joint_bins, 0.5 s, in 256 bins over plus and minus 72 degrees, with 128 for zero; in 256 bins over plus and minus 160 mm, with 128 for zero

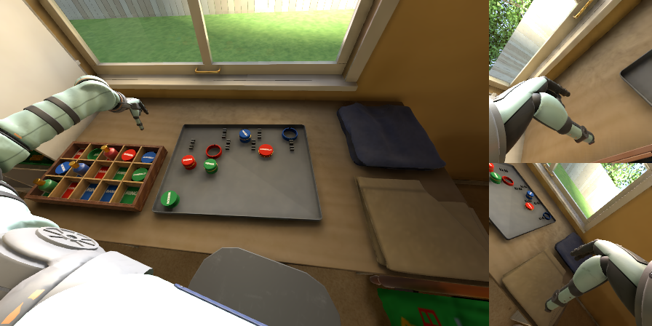R joints 88 147 -61 138 149 -67 10, 298 -363 342, -1 0 -100, 92 39 -1, 81, tips 13 -10 103, 18 89 104, 3 90 105. L joints 16 88 -11 88 83 -61 52, 500 585 122, -1 0 -100, -90 -43 1, 53, tips 12 5 105, 13 -84 105, 5 -37 62. Torso joints 201. Camera 157 27 548, 51 22 -83, 32 -95 -6

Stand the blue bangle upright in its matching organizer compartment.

128 128 128 128 128 128 128 255 128 128 128 128 128 128 128 128 128 161 108 112 131 122 112 124 167 128 128 128 128 128 128 128 128 128 128
